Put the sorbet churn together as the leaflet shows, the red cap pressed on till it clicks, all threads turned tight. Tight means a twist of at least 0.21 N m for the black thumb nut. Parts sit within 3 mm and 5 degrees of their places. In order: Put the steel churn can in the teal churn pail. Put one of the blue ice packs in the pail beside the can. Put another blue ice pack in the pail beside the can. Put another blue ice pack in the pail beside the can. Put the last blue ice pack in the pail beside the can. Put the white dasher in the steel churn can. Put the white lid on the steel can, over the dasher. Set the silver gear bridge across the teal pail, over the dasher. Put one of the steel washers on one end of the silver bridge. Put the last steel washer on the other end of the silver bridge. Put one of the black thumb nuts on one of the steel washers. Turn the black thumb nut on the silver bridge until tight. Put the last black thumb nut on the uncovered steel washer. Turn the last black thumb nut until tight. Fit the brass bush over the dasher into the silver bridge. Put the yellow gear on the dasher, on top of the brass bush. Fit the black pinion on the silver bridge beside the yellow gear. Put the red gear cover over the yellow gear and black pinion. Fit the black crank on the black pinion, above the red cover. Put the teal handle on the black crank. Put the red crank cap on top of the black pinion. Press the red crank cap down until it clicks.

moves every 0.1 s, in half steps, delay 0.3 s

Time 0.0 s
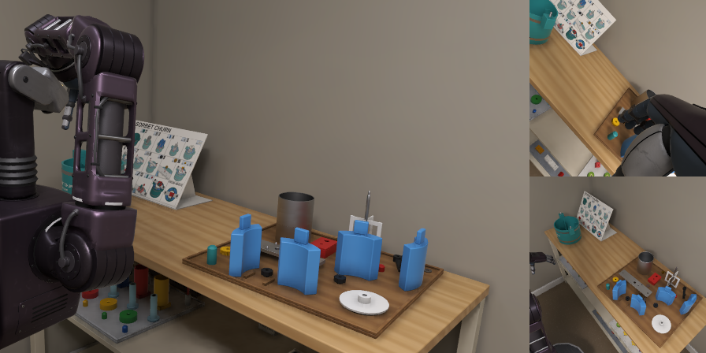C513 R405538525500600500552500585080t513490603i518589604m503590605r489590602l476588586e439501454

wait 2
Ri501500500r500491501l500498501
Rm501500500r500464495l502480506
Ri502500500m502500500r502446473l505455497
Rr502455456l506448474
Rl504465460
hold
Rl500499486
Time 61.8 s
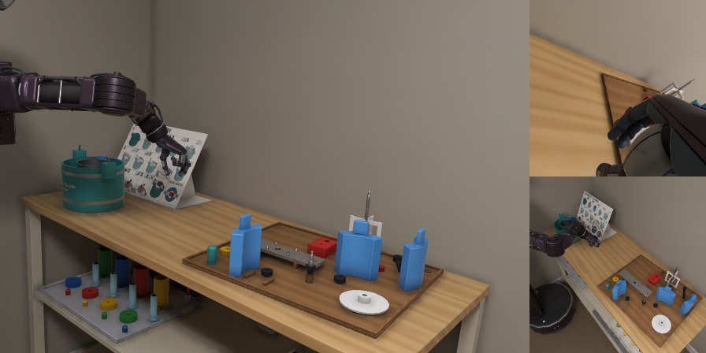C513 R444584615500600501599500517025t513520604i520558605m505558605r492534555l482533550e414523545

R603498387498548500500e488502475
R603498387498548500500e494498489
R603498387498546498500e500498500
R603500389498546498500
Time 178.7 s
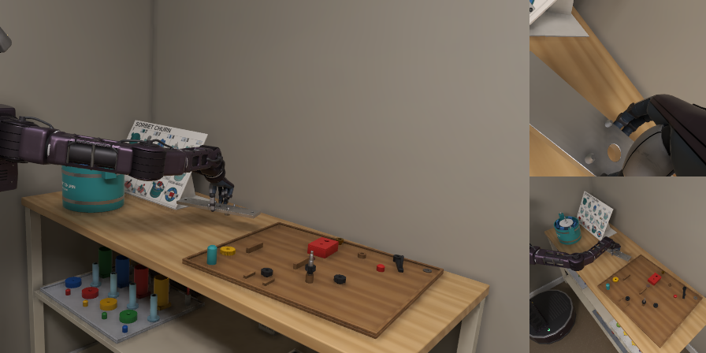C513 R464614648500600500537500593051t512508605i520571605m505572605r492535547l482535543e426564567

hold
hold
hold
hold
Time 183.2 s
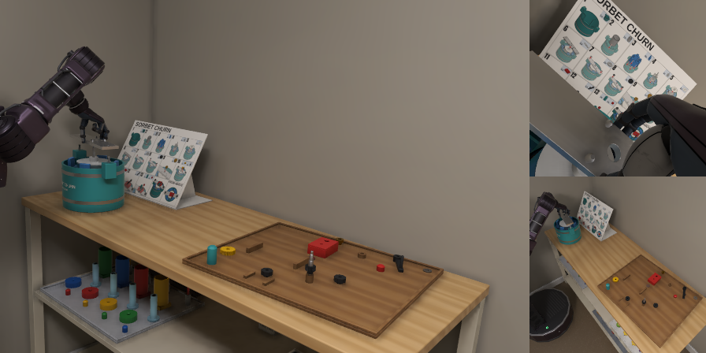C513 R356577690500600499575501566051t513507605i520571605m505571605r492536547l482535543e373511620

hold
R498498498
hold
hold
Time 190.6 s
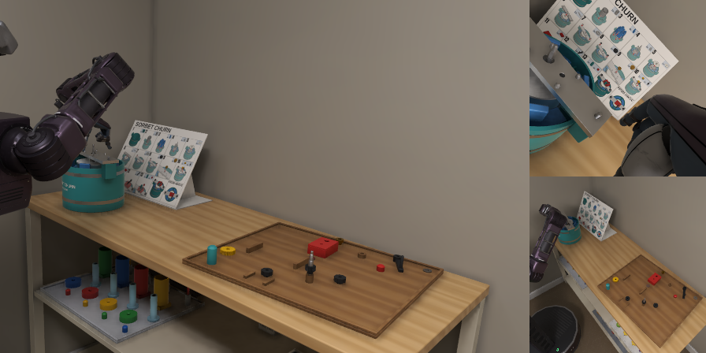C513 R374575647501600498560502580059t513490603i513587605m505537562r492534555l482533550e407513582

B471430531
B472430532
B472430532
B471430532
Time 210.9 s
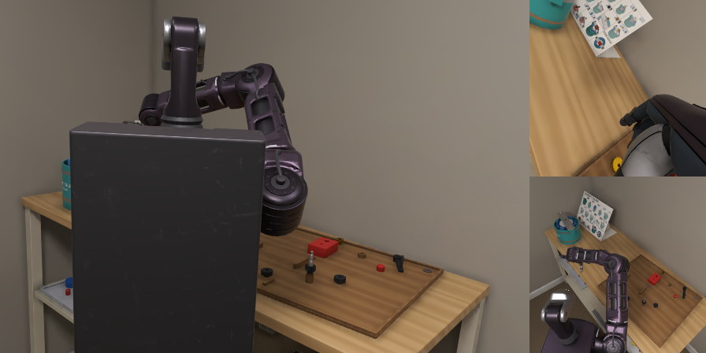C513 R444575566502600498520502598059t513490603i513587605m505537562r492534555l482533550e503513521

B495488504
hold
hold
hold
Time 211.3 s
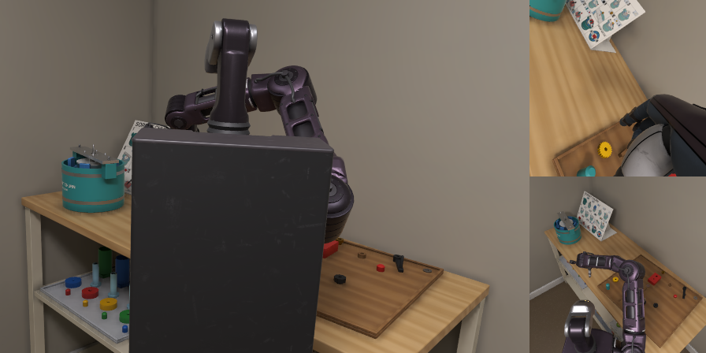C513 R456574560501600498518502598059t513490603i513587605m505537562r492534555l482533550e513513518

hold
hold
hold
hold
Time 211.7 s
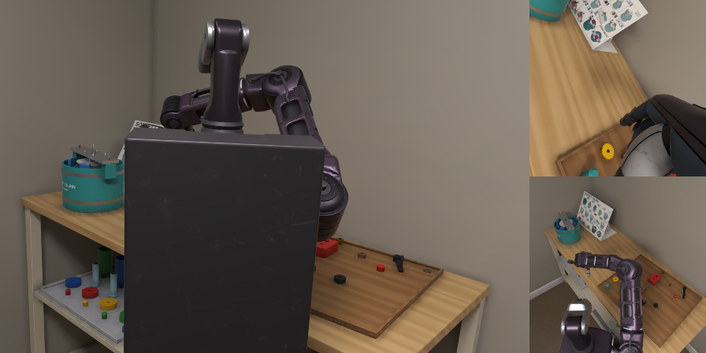C513 R455575561501600498518502598059t513490603i513587605m505537562r492534555l482533550e513513518

hold
hold
hold
R524506513500504500500t500509500i500492499e513494498
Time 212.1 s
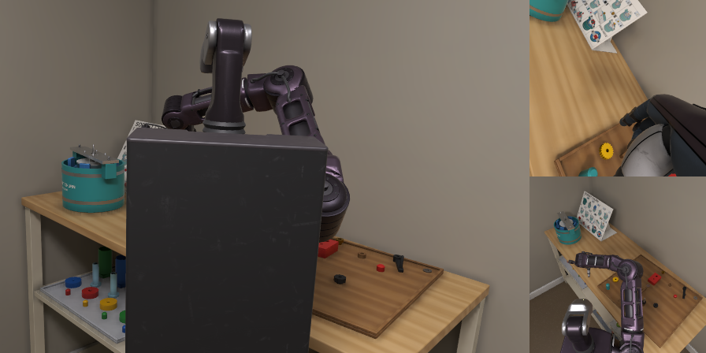C513 R455575561501600498518502598059t513490603i513587605m505537562r492534555l482533550e513513518

R551512530500508500500t500514496i500488493e530498504
R586520549502514500500t500515490i500487490e555506511
R608528562502516500500t500513487i500490487e570516516
R626532567502520500500t500511490i500490492e579520515
R630532568502520500500t501511495i501489496e579524513
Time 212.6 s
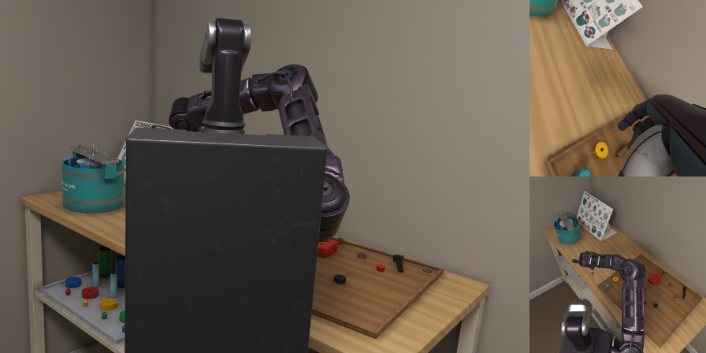C513 R463577566501600498522501597040t513503600i513574599m505537562r492534555l482533550e519513519

R632530564502520500500t501508498i501494499e578526509
R633532560502520500500t500507498i501493498m500500499r500500499l500500499e575528504
R636530555502520500500t500502500i500497500m500500501r499500500l500501500e575532502
R637530549502520500500m500500501l500501500e579542501
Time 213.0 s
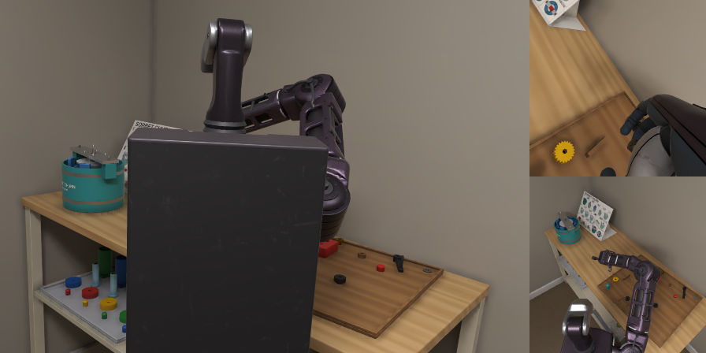C513 R488583580500600499535501594021t514516591i514562592m505537562r492534555l482533550e534517522

R641530541500520498500t500500501i500500501m500500501r500500501l500500501e584552498
R644532534500520498500t500505499i501493498m500500499r500500499l500500499e581552493
R644530526502520498500t501514495i503485494m500500497r500500497l500500498e582554485
R645530518502520498500t501500500i500501500m501500500r500499500l500499500
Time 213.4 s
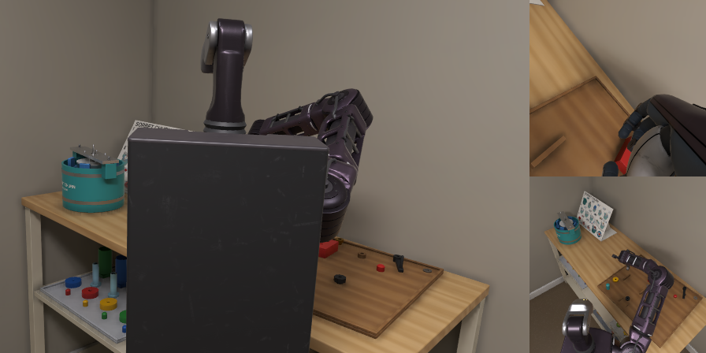C513 R516590590500600499547501588017t514518591i514560591m505537563r491534555l482533550e550525522

R645528508500520500500t500496501m500500501r500500501l500500501e574548474
R647528500500520500500e569544468
R649528490500520500500
R646530481502518498500
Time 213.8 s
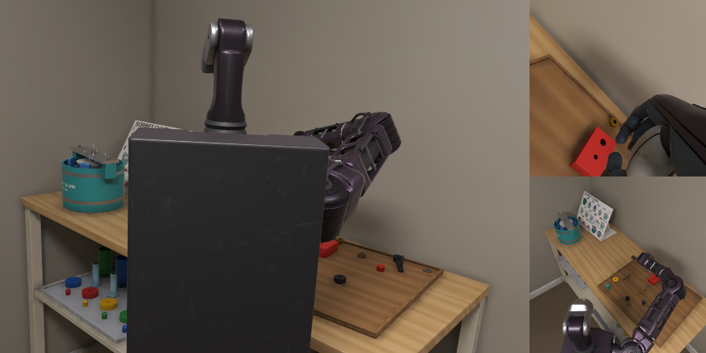C513 R544596595500600499558501581011t514523590i515556590m506536562r492533555l482533550e565535518

R644528473502518498500
R643528466500518498500
R642528458500520498500
R639528453500518500500e550542451
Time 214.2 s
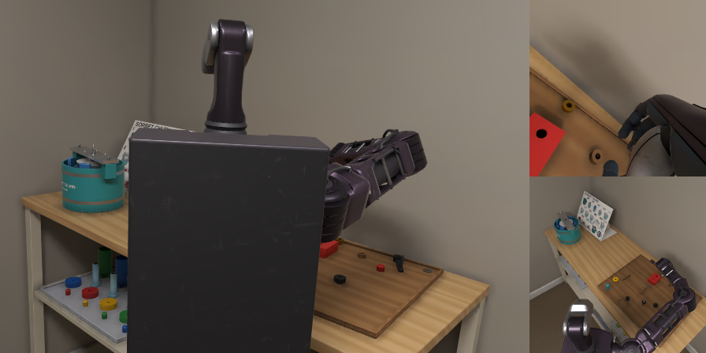C513 R574602592500600500568500573016t514519591i514559591m505536562r492534555l482533550e577542511

R638528451500518500500e542536453
R636534451500518498500
R618556459500516498500
R597580472500512498500
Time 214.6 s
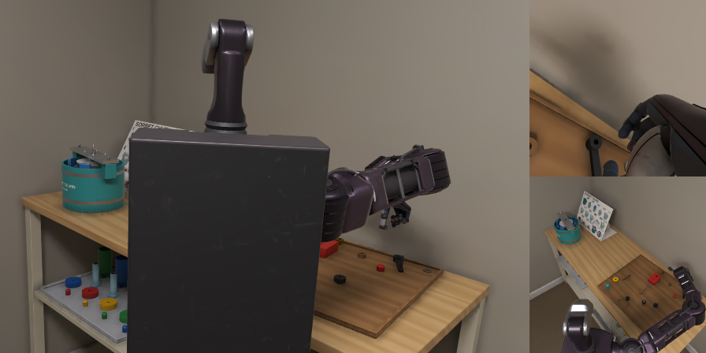C513 R602608584499600499577501564016t514519591i514559591m505536562r492534555l482533550e587549502

R561584489
R529570499
R506540503
hold
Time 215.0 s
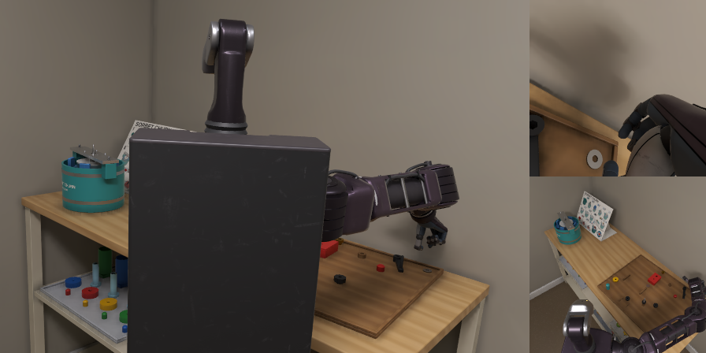C513 R622621578500600499582501557016t514519591i514559591m505536562r492534555l482533550e588557501

hold
hold
R496498499500502500500
R496500499
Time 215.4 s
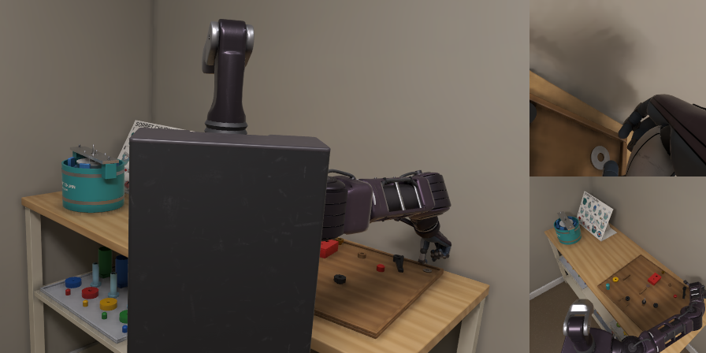C513 R623627579500600499582500558016t514519591i514559591m505536562r492534555l482533550e586560503

R494512501
R492524500
R492532500
R496532499
R498520498
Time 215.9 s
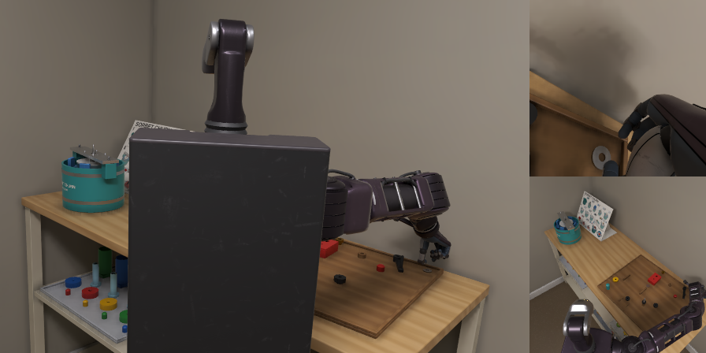C513 R622628579500600499582500557016t514519591i514559591m505536562r492534555l482533550e585561504

R498508498502500500500
hold
Ri499501502
hold
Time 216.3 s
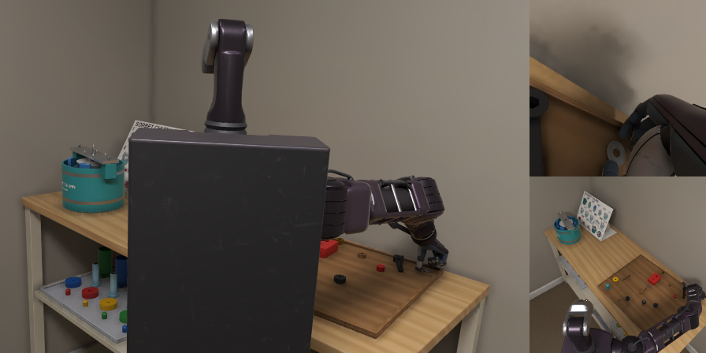C513 R622632579500600500582500557016t514519591i514559590m505536562r492534555l482533550e584564505

Rt501505500i500497502
Ri500496501
hold
Rt500503500i500496501
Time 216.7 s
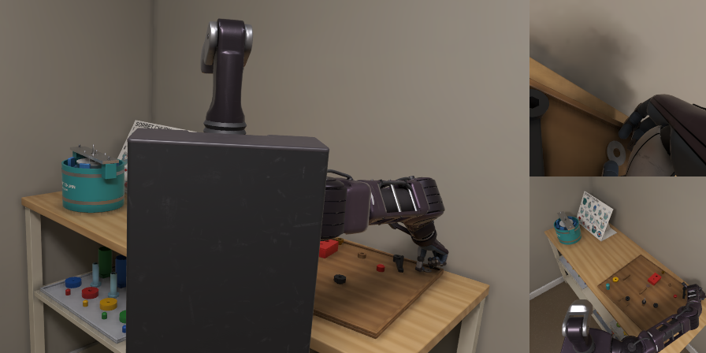C513 R622632579500600501582499557015t514519591i514559591m505536562r492534555l482533550e584564505

Ri500496501
Rt499498500
Rt500496500i501495500
hold
Rt500498500i501495500
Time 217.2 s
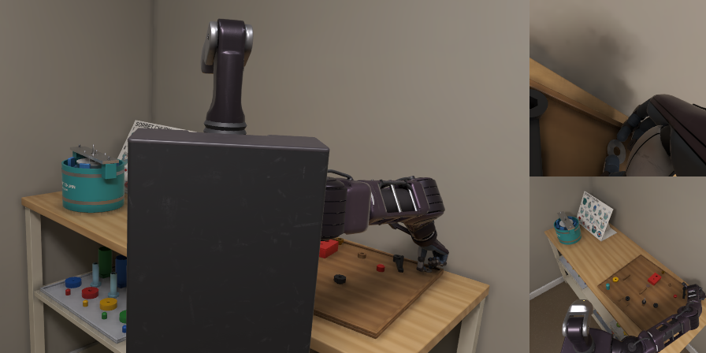C513 R622632579501600501582499557009t514524591i515555592m505536562r492534555l482533550e584564505

hold
Ri501495500
Ri501494500
Rt500502500i500498499
Rt500505498i500495497m500500498r500500498l501500498
Rt500506498m500500497
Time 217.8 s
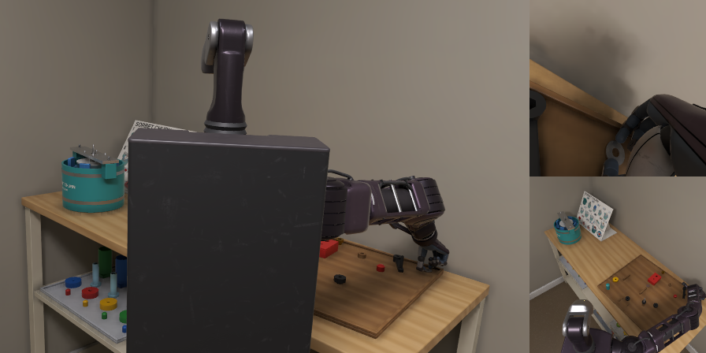C513 R622632579501600501582499557011t514521591i515553592m505536562r492534555l482533550e584564505

Ri501495498r500500498
Rm500500497r500500498l500500498
Rm500500497r500500498
Rt501501501i500499501r500500498l500500498
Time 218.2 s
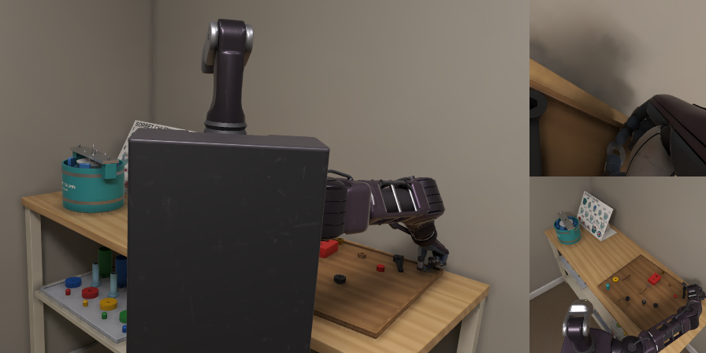C513 R622633579500600501582499557003t514526589i516548589m505536560r492534553l482533548e584564505

Rt501501501i500498501m500500497r500500498l501500498
R496498497t501502501r500500498
R496490497i500498500r500500498l500501498
R498482498t500503500i500498500m500501499r500501498
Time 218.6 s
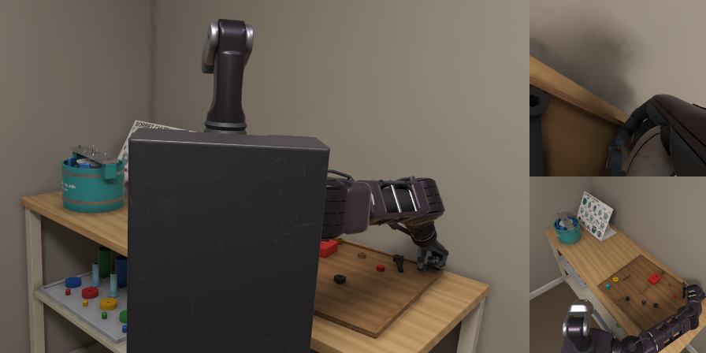C513 R622633579500600500582500557001t514527589i516547589m505536557r492534551l482533546e584564505

R498476498i500497500m500501499
R496468499t500503499l500501499
R496458497t500504501i500498502m500499508r500499507l500499506
R496458497m500499508e507472493
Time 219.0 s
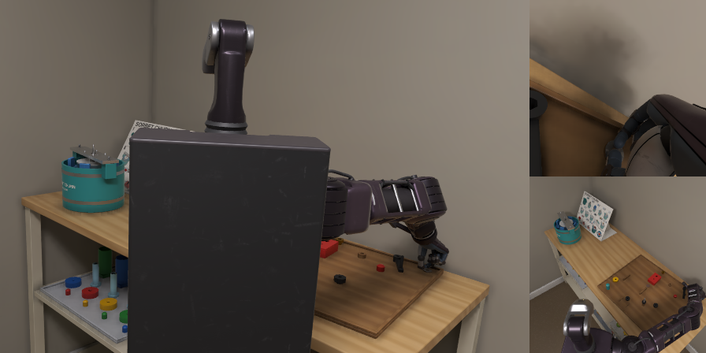C513 R622630579500600500582500557000t515530589i516544590m505537554r492535549l482534544e585562504

R499474496t500503501e503480494
Rt500504501e500494502
Rt500501499i500498498
Rt500502499i501496498m500500499r500500498l501500498
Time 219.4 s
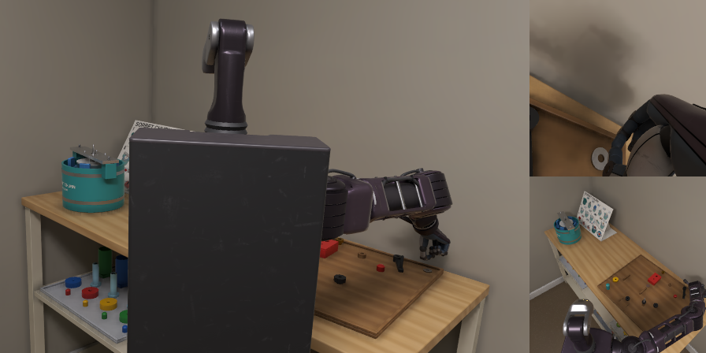C513 R622624579500600500582500557000t515533590i516543592m505536561r492534555l482533550e586558503

R498498498t500502498m500500498
R506492491500506500500t500500499i500499499
R516486481500514500500t500493500i499508500m500501500r499500500l500500501
R516486481500514500500t500487501i498516500m500500502r500500501
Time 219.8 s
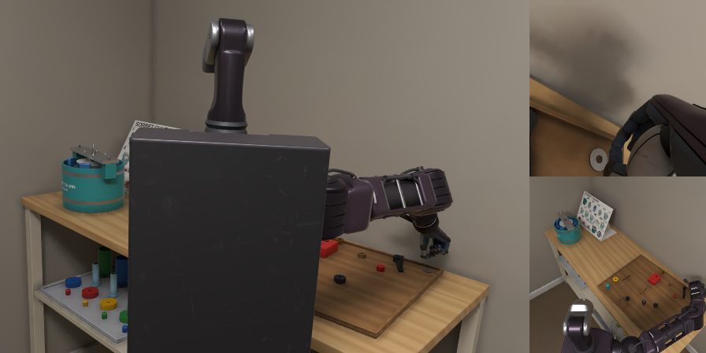C513 R622624579500600500582500557000t514533591i516542592m505536561r492534554l482533549e586558503

Rt500487500i498516500
Rr500500501
hold
R498498498
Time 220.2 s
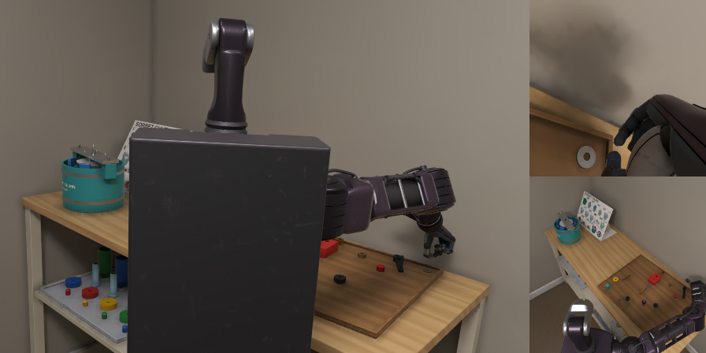C513 R625622576500600500586500551010t514523591i515555592m505536562r492533555l482533550e587557501

B502501500
B510508498
B521517496
B529523495
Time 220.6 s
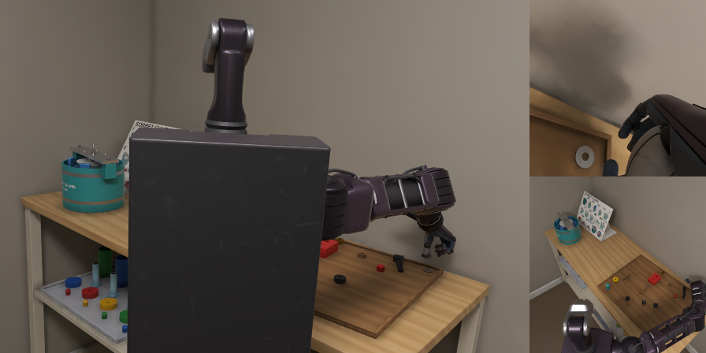C513 R625622576500600500586500551016t514519590i514560591m505536562r491533555l482533550e587557501

B528522495
B520516497
hold
hold
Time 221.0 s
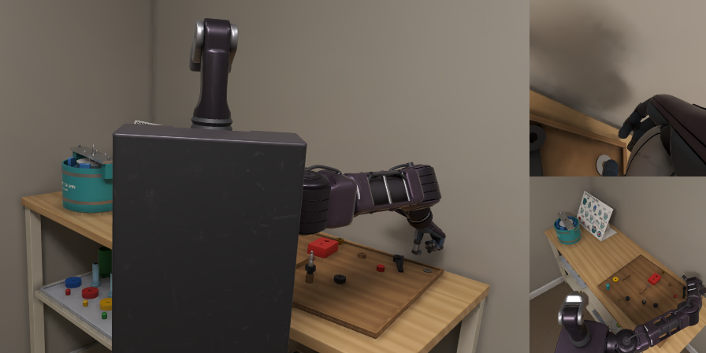C513 R616622585500600500587500550016t514519590i514560591m505536562r491533555l482533550e579557509

hold
hold
hold
hold
